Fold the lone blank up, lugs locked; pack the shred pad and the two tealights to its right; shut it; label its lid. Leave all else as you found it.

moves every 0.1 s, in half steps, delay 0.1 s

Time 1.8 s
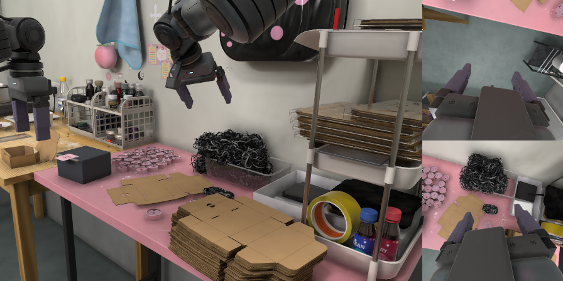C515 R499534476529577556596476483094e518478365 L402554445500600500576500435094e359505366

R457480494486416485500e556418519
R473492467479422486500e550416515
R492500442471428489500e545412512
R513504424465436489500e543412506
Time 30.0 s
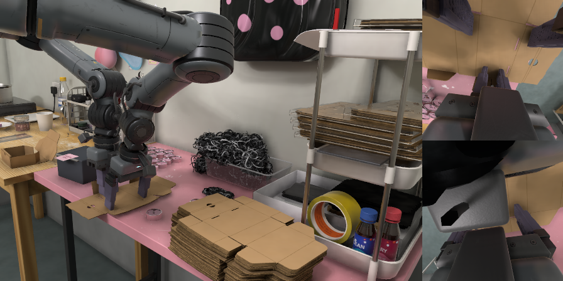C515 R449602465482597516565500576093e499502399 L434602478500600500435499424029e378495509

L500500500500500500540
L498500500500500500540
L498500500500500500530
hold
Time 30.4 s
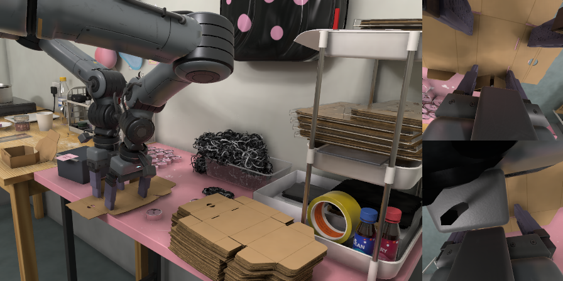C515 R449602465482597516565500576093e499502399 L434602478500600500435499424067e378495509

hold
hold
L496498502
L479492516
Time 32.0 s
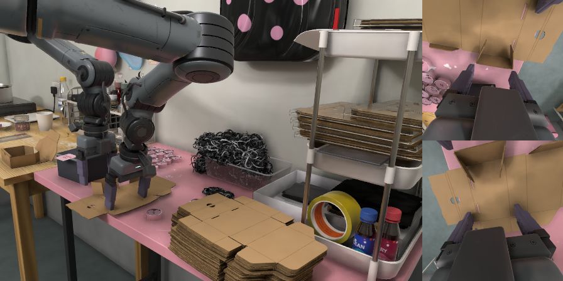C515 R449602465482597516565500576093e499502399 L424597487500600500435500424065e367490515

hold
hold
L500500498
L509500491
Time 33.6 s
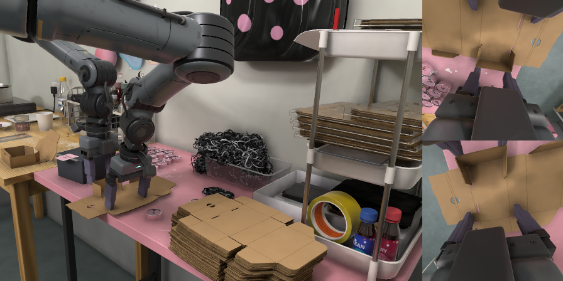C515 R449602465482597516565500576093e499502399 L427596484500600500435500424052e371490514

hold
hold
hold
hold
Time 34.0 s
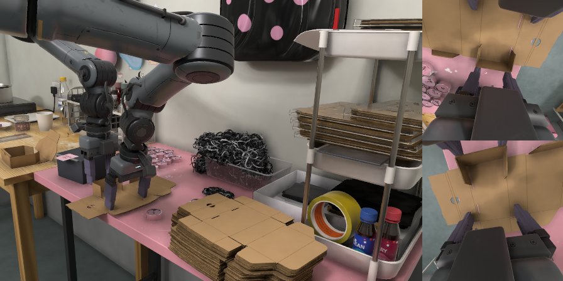C515 R449602465482597516565500576093e499502399 L427596484500600500435500424052e371490514

L502496500500500500488
L510476501
L524458504
L551470503
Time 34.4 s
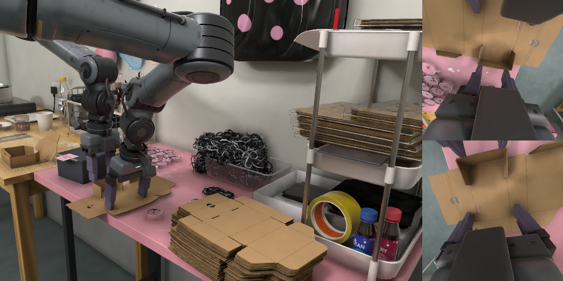C515 R449602465482597516565500576093e499502399 L430591485500600500435500424040e372487513

L568498499
L550530495
L518554498
L499556506
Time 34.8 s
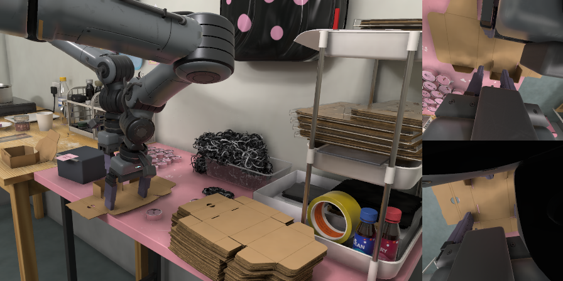C515 R449602465482597516565500576093e499503399 L440595484500600499434499424040e379489509

L497544508e507520493
L497524506
hold
hold
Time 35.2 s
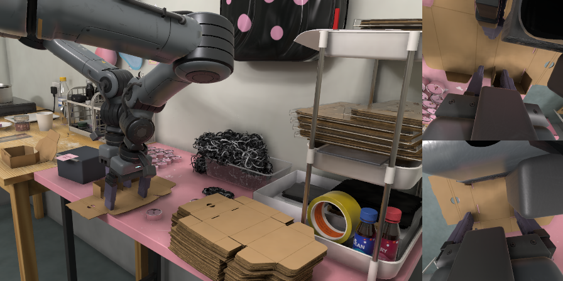C515 R449602465482597516565500576093e499502399 L439602485500600499435499424040e381494507

L500500500500500500467
L500500500
hold
hold
L498500500
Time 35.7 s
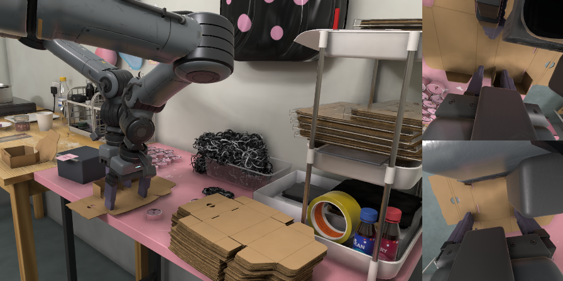C515 R449602465482597516565500576093e499502399 L440602485500600500435500424032e381494507

hold
hold
hold
hold
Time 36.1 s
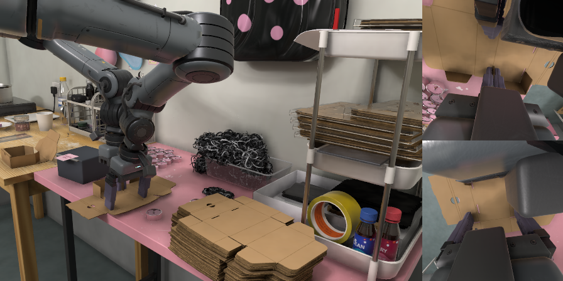C515 R449602465482597516565500576093e499502399 L439602485500600500435500424006e381494507

L500506500500500500497
R502510498500500500477 L500512500
R512492499498500498500 L498512502
R528474497495500494500 L498510502500500502506
R558472500491500487500
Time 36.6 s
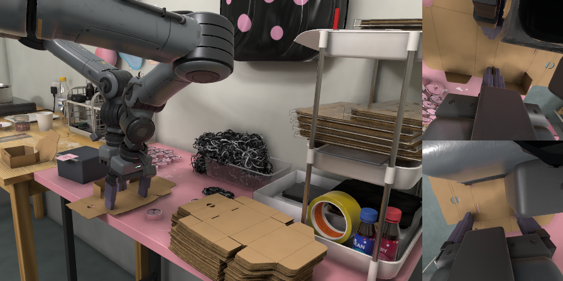C515 R450601465482597515565500576094e499502399 L440603485500600499435500424006e381494507

R584484500484500481500
R594494499480500480500
R590494499482500480500
R556496499489500487500
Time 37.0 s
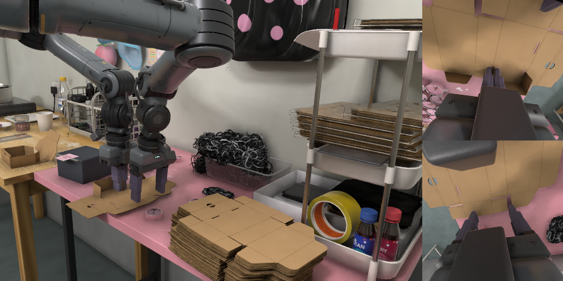C515 R466597464494600505565500576070e499496402 L440603485499600499435499424006e381494507

hold
R500502500500500498500
hold
R498502500
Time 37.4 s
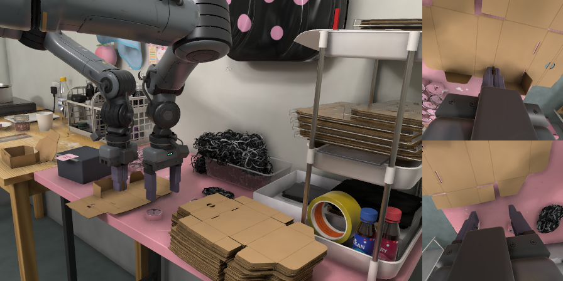C515 R473597464500600500565500576070e498494404 L440603485500600499435499424006e381494507

R494512503500492500500e495498509
R491522507500484500500
R493528507500486500500
R496530502
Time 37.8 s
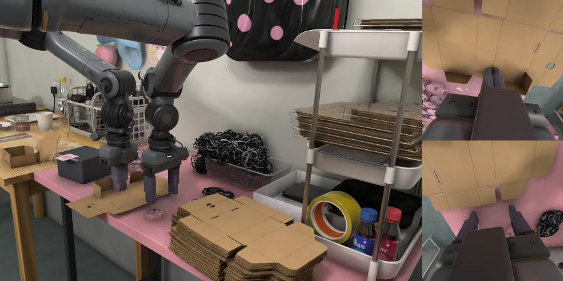C515 R472599465500600500560500580070e496494406 L440603485499600499435499424006e381495507

R496520502
R494506505
R494502505
R492500505
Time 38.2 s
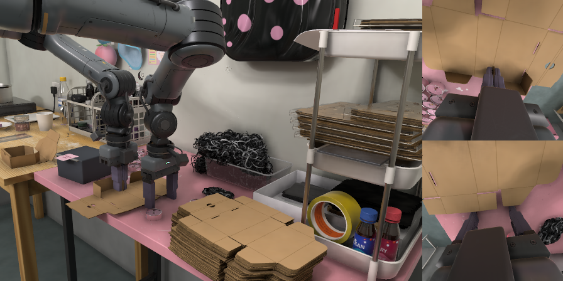C515 R472603466500600500558500581070e495497407 L440603485499600499435499424006e381494507

R492494503500498500500
R490488505
R489484507502498500500
R487484509502498502500
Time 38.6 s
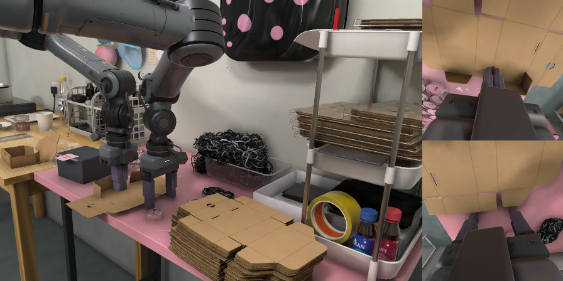C515 R471602466501600500558500582070e495496408 L440603485499600499435499424006e381494507

R483484512503502506500
R477484514505508508500
R472486521509512511500
R470492523509510511500
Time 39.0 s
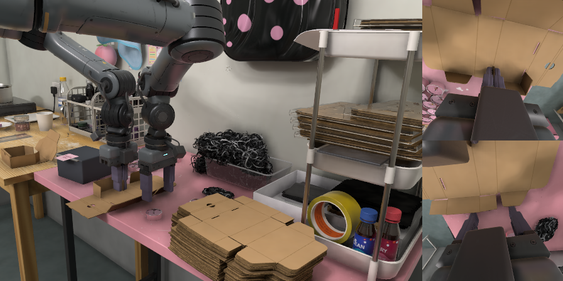C515 R469598468499600501559500581070e495495408 L440603485500600499434499424006e381494507

R472500523507504509500
R472506523507500507500
R478514520
R483520514498502500500
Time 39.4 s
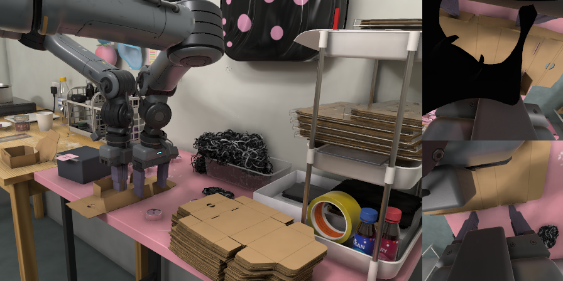C515 R463598473492599507562500578070e495497408 L440603485500600499434499424006e381494507

R491518507488506503500
R496512502485506508500
R500506500490504505500
hold
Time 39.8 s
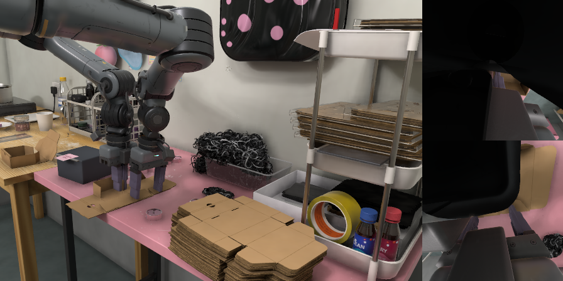C515 R460601476489599501564506576070e490500413 L440603485500600499435499424006e381495507

hold
hold
hold
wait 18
R500496498500500500524
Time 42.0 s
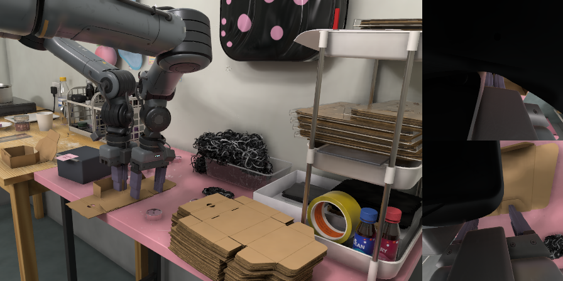C515 R461601476488599500565507576071e490500413 L440603486499600499435499424006e381495507

R502466496503500494500e511472493
R501438488507500487500e522454482
R496444460505500487500e528462473
R491474431499500490500e529480465
